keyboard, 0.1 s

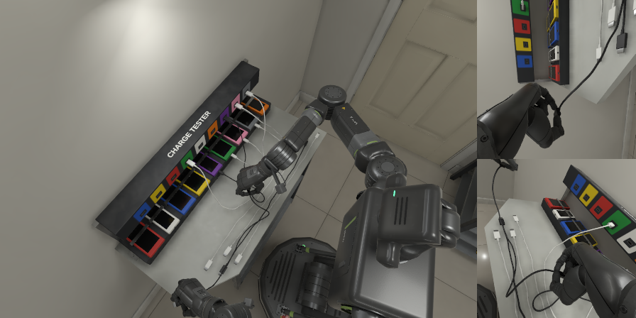R 28 950 371, 3 99 -14, -100 2 -10, 0, tips 18 38 106, 19 53 108, 6 44 68, -10 41 61, -22 40 55. L -180 917 26, -64 71 -29, 41 0 -91, 4, tips 16 -33 106, 18 -60 108, 6 -45 63, -10 -43 56, -22 -42 50. Base. Camera 1049, -1 88 48, 100 1 0

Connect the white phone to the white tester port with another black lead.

R> a10 r1 s17 k1 q3 L> a7 r4 w6 e4 x4
